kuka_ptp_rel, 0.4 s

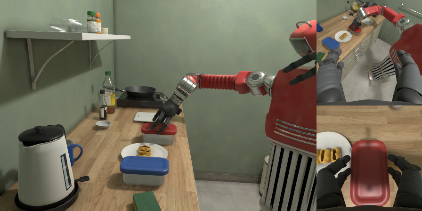R joints 44 82 -39 123 -127 93 -10, 458 -513 88, 36 -42 -83, -71 -70 5, 87, tips 18 -52 147, 18 52 146, -18 54 146, -18 -54 146. L joints 88 27 -31 90 -58 103 -108, 430 71 420, -25 -76 -60, -97 22 12, 126, tips 18 74 147, 18 -74 147, -18 -74 147, -18 74 147. Torso joints 437. Camera 1187 282 494, -65 -71 -27, -74 67 4

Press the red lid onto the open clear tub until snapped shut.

R: PTP_REL {A1 -1.45, A2 2.33, A3 0.01, A4 -0.63, A5 2.10, A6 -4.82, A7 0.75}
R: GRIP(87.6)
R: SET_middle({middle_x 0.0, middle_y -1.0, middle_z -1.0})
R: SET_ring({ring_x 0.0, ring_y 2.4, ring_z -0.6})
